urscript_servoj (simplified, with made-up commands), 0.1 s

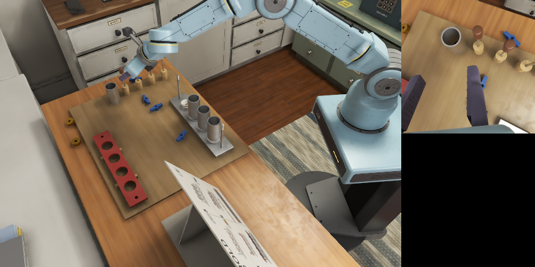R joints 17 54 13 67 -68 29 -125, 816 -186 1032, 62 -35 -71, -47 -88 2, 55. Torso joints 582. Camera 640 693 1703, -4 -64 -76, -100 7 -2
servoj([0.3003, 0.9504, 0.2337, 1.1731, -1.1794, 0.5108, -2.1827])
rq_move(61)
set_torso([0.582])

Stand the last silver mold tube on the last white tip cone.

servoj([0.2612, 1.0796, 0.1810, 0.9518, -1.2076, 0.5015, -2.1414])
